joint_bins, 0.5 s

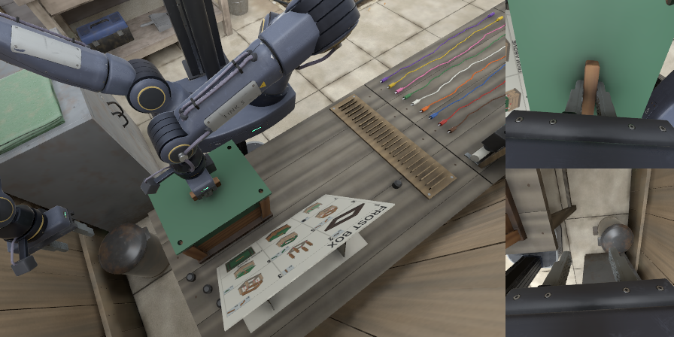R joints 80 21 48 100 -39 59 -26, 340 -500 200, 0 0 -100, 17 -99 0, 56. L joints -26 58 40 86 -47 72 2, 361 -155 224, 0 -1 -100, -98 -17 1, 17. Torso joints 582. Base. Camera 646 -93 777, -46 11 -88, 39 92 -9

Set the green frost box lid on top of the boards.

128 128 128 128 128 128 128 131 128 131 126 129 126 124 129 0 128 128 128 128
